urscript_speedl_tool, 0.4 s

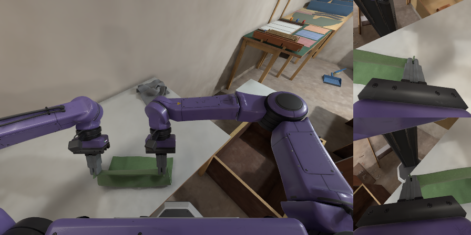R -51 474 144, 1 79 -62, -100 0 0, 4. L -282 474 143, 1 79 -62, -100 0 -1, 3. Base. Head 0 52. Camera 1428, 0 78 62, 100 0 0

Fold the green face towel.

speedl(in_tool([-0.095, -0.002, 0.014, -0.01, 0.21, 0.00]), a=5) # right
rq_move(252) # right
speedl(in_tool([-0.093, -0.001, 0.014, 0.00, 0.20, 0.00]), a=5) # left
rq_move(252) # left
set_base([0.000, 0.000, 0.000])
set_head([0.00, 0.00])
